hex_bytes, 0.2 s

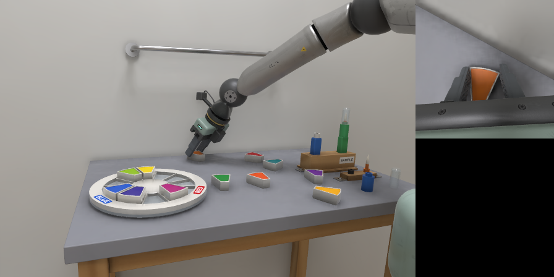R -35 203 856, -47 81 36, 61 0 79, 42. Camera 1009, 0 19 98, 100 -2 0

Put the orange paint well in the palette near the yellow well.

8157FD7E1800800800B47
